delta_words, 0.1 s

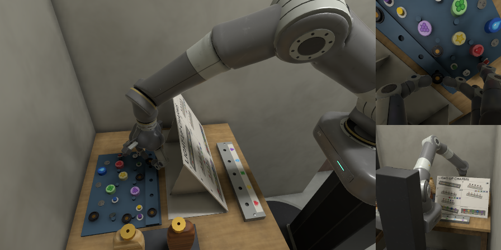R -117 581 486, -4 100 3, -80 -5 59, 22, tips 0 -26 158, 30 97 175, 0 20 160, -30 97 175. Base. Camera 1451, 3 64 77, 100 -4 0

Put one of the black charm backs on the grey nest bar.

R up 1 close 15t500506497i500498501m500490496r500498501 B500500500
